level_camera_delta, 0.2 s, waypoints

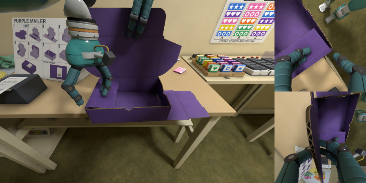R -9 44 334, -32 95 7, 1 8 -100, 0, tips 0 -11 143, 12 2 144, -12 3 144. L -130 188 226, -9 99 -14, -57 -17 -81, 60, tips 0 40 146, 12 -31 147, -12 -42 146. Base. Head 0 38. Camera 1042, 0 62 79, 100 0 0

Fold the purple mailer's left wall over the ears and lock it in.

R500506500499500500500t500525485i500483490m500479487 L494504506497529502484t500489500i500503500m500512501 B500500500
